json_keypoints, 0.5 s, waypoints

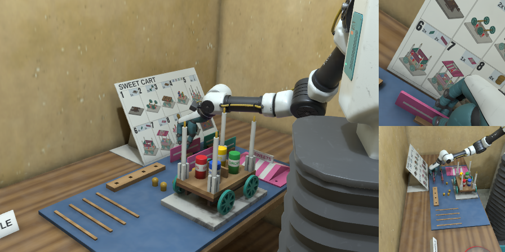R 469 -557 60, 6 10 -99, 87 -49 0, 0, tips 15 40 124, 24 54 126, 7 54 125, -10 41 57, -21 40 52. Base. Camera 210 748 617, 18 -92 -34, -98 -20 3
{"arm": {"points": [462.0, -569.4, 179.0, 460.6, -552.2, 59.8, 478.0, -562.0, 59.9], "thumb": [15.3, 40.1, 124.2], "index": [24.0, 54.0, 125.7], "middle": [7.2, 54.2, 125.2], "ring": [-9.6, 40.9, 57.1], "little": [-21.2, 40.1, 51.6]}, "base": [0.0, 0.0, 0.000]}

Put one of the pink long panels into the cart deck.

{"arm": {"points": [461.6, -568.5, 206.4, 460.4, -550.5, 87.4, 477.7, -560.5, 87.4], "thumb": [17.0, 57.0, 117.9], "index": [21.8, 45.9, 122.6], "middle": [5.8, 47.2, 121.8], "ring": [-10.0, 43.2, 55.7], "little": [-21.1, 40.8, 51.0]}, "base": [-0.4, 0.0, 0.000]}
